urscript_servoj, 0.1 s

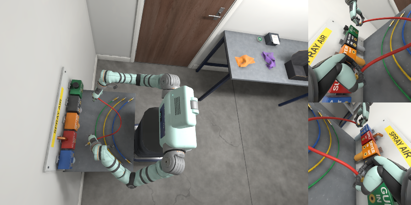R joints 31 26 -3 109 88 -114 9, 489 -191 177, 14 -3 -99, 55 83 5, 1, tips 14 28 90, 16 46 92, 5 38 52. L joints 38 24 -18 109 79 -107 19, 486 98 179, 15 4 -99, -54 84 -5, 1, tips 13 -29 90, 15 -47 92, 5 -38 53. Torso joints 330. Base. Camera 335 251 1391, -18 -33 -93, -98 1 19
servoj([0.5434, 0.4535, -0.0480, 1.8988, 1.5329, -1.9857, 0.1542]) # right
rq_move(252) # right
set_thumb([0.014, 0.028, 0.090]) # right
set_index([0.016, 0.046, 0.092]) # right
set_middle([0.005, 0.038, 0.052]) # right
servoj([0.6560, 0.4137, -0.3094, 1.9062, 1.3776, -1.8677, 0.3275]) # left
rq_move(252) # left
set_thumb([0.013, -0.029, 0.090]) # left
set_index([0.015, -0.047, 0.092]) # left
set_middle([0.005, -0.038, 0.053]) # left
set_torso([0.330])
set_base([0.000, 0.000, 0.0000])

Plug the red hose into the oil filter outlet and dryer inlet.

servoj([0.5951, 0.4486, -0.0589, 1.7745, 1.6594, -1.9974, -0.0487]) # right
rq_move(255) # right
set_thumb([0.016, 0.041, 0.084]) # right
set_index([0.018, 0.035, 0.085]) # right
servoj([0.7058, 0.3715, -0.3101, 1.7896, 1.4891, -1.8549, 0.1230]) # left
rq_move(253) # left
set_thumb([0.016, -0.040, 0.085]) # left
set_index([0.018, -0.035, 0.085]) # left
set_base([0.000, 0.000, 0.0002])
